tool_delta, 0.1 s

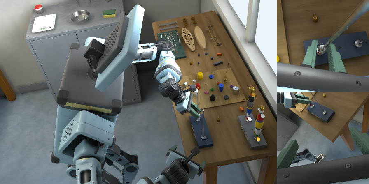R 36 1055 695, 28 60 75, 82 26 -51, 110. L 111 1186 1018, 61 78 -15, -27 2 -96, 23. Base. Camera 2126, -11 70 71, 99 15 0

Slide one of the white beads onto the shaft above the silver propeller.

R500500500 L500500500500500500514 B500500500
